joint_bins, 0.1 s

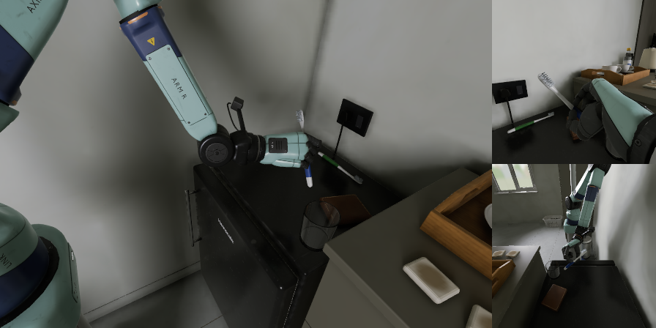R joints -34 52 -28 115 37 -55 47, 634 17 162, 80 11 -59, 47 -72 51, 2, tips 18 34 107, 18 57 108, 6 44 68, -10 42 60, -22 40 55. Camera 209 -358 512, 45 67 -59, 85 -52 6

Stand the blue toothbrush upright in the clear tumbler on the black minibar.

129 127 130 129 139 125 133 1 128 128 128 128 128 128 128 128 128 128 128 128 128 128 128
